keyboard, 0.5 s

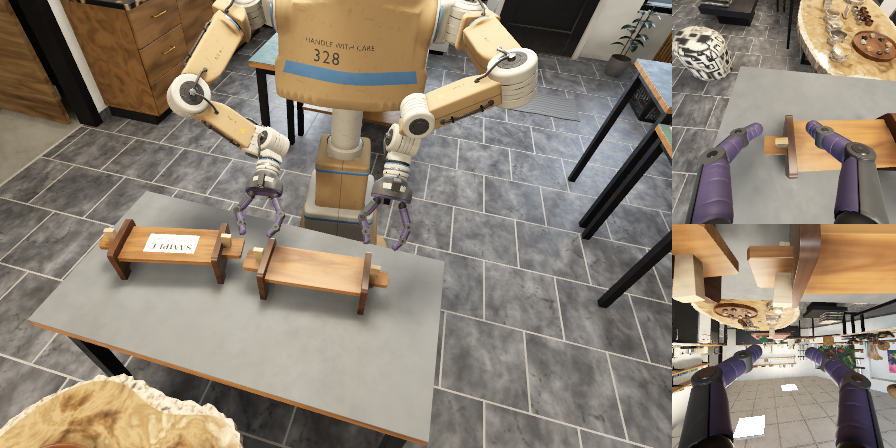R -156 686 606, -9 44 -89, 99 -7 -13, 50, tips 0 -34 146, 0 33 146. L 138 657 562, -18 68 -71, -98 -9 16, 50, tips 0 34 146, 0 -33 147. Base. Camera 872, 4 73 68, 100 -5 0

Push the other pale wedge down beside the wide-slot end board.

esc
